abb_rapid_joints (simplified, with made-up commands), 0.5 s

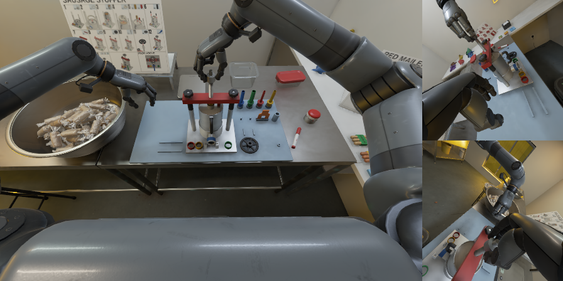R joints 73 46 -50 94 104 -76 -31, 570 -5 335, 0 -2 -100, -3 100 -2, 28, tips 17 25 123, 25 68 125, 6 69 125, -13 40 66. L joints 43 80 -40 106 111 -63 -43, 548 258 233, 0 0 -100, -31 95 0, 42, tips 17 -17 123, 26 -77 124, 6 -76 124, -13 -41 66. Torso joints 776. Base. Head 0 58. Camera 118 -1 656, 52 0 -85, -1 -100 0
T_ROB_R: MoveAbsJ [73.3,46.0,-50.4,94.4,103.8,-75.8,-31.3], v10, fine, tool0;
T_ROB_R: g_MoveTo 27.6;
T_ROB_R: Set_thumb [16.7,24.6,123.4];
T_ROB_R: Set_index [25.4,68.3,125.2];
T_ROB_R: Set_middle [5.6,69.1,124.7];
T_ROB_R: Set_ring [-13.1,40.3,66.2];
T_ROB_L: MoveAbsJ [42.8,79.8,-40.3,106.4,111.1,-62.5,-43.0], v10, fine, tool0;
T_ROB_L: g_MoveTo 42.2;
T_ROB_L: Set_thumb [17.3,-17.5,123.5];
T_ROB_L: Set_index [26.2,-76.6,124.4];
T_ROB_L: Set_middle [5.6,-75.9,124.5];
T_ROB_L: Set_ring [-13.1,-40.6,66.4];
Set_torso [775.8];
Set_base [0.0,0.0,0.0];
Set_head [-0.4,58.5];

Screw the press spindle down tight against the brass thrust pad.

T_ROB_R: MoveAbsJ [75.4,42.3,-49.3,86.8,109.9,-83.4,-45.7], v80, fine, tool0;
T_ROB_R: g_MoveTo 15.4;
T_ROB_R: Set_thumb [17.1,33.4,121.9];
T_ROB_R: Set_index [25.2,61.1,124.1];
T_ROB_R: Set_middle [5.6,63.0,123.9];
T_ROB_R: Set_ring [-13.1,40.3,65.3];
T_ROB_L: MoveAbsJ [43.2,80.1,-40.2,107.0,111.1,-62.7,-42.3], v10, fine, tool0;
T_ROB_L: g_MoveTo 42.1;
T_ROB_L: Set_thumb [17.2,-17.8,123.5];
T_ROB_L: Set_index [26.5,-77.1,124.4];
T_ROB_L: Set_middle [5.6,-75.6,124.4];
T_ROB_L: Set_ring [-13.3,-40.7,65.9];
Set_torso [772.3];
